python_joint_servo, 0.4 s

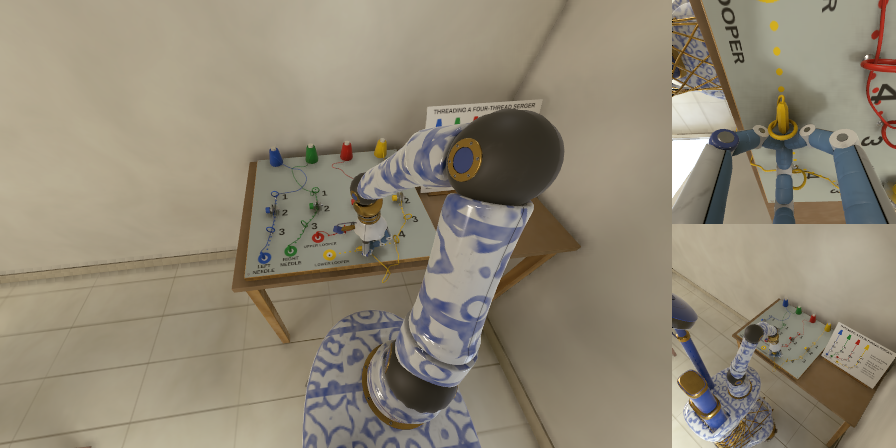R joints 26 20 34 126 -32 43 64, 415 -17 796, 0 -18 -98, 85 -52 9, 0, tips 0 -7 133, 7 4 134, -6 4 132. Torso joints 409. Base. Head -6 51. Camera 15 143 1427, 62 -7 -78, -11 -99 0
arm.servo_j([0.455, 0.350, 0.601, 2.203, -0.560, 0.754, 1.109])
arm.gripper.move(0.000)
arm.move_thumb(0.000, -0.007, 0.133)
arm.move_index(0.007, 0.004, 0.134)
arm.move_middle(-0.006, 0.004, 0.132)
torso.move(0.409)
base.move(0.000, 0.000, 0.000)
head.move(-0.113, 0.897)

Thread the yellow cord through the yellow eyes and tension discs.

arm.servo_j([0.458, 0.353, 0.601, 2.205, -0.558, 0.745, 1.105])
arm.move_thumb(0.000, -0.004, 0.131)
arm.move_index(0.003, 0.001, 0.131)
arm.move_middle(-0.003, 0.002, 0.131)
head.move(-0.111, 0.897)
